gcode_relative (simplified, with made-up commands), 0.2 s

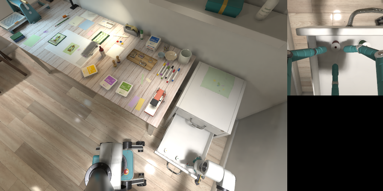R 576 -17 104, 1 0 -100, -45 89 0, 44, tips 0 -28 199, 25 14 199, -25 14 199. Base. Camera 245 55 1139, 1 42 -91, 100 -3 -1

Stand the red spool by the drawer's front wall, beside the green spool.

G91 G1 X-2.7 Y11.2 Z26.7 A0.0 B0.0 C0.0 S44.0
